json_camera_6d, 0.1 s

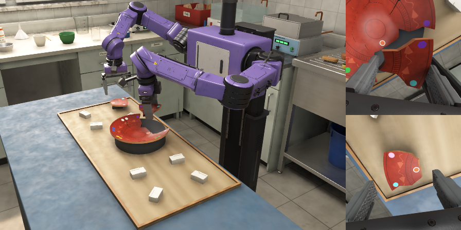R -248 -113 1514, 2 87 49, -95 16 -25, 94. L -81 -23 1273, 9 79 61, 14 -61 78, 79. Base. Camera 672, 1 -90 -44
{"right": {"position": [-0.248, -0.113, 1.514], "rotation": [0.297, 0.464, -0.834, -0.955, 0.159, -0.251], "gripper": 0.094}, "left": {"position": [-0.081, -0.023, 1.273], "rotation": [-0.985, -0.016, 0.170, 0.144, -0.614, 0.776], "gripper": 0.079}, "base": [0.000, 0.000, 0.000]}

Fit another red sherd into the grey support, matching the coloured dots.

{"right": {"position": [-0.248, -0.113, 1.514], "rotation": [0.297, 0.464, -0.834, -0.955, 0.159, -0.251], "gripper": 0.094}, "left": {"position": [-0.082, -0.027, 1.304], "rotation": [-0.927, -0.151, 0.342, 0.359, -0.613, 0.704], "gripper": 0.073}, "base": [0.000, 0.000, 0.000]}
